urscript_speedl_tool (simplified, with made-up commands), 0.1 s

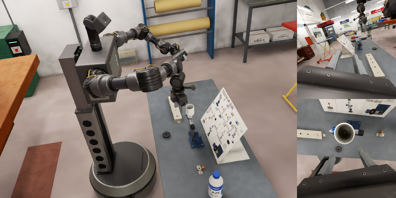R 60 988 1165, 1 100 0, 41 0 -91, 72. L 141 999 1712, 24 -1 -97, -85 47 -22, 41. Base. Camera 1967, -7 61 79, 99 12 0

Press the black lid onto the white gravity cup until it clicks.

right: speedl(in_tool([-0.075, -0.086, 0.195, 0.03, 0.00, -0.09]), a=5)
right: rq_move(89)
left: speedl(in_tool([0.000, 0.000, 0.000, 0.00, 0.00, 0.00]), a=5)
left: rq_move(161)
set_base([0.000, 0.000, 0.00])
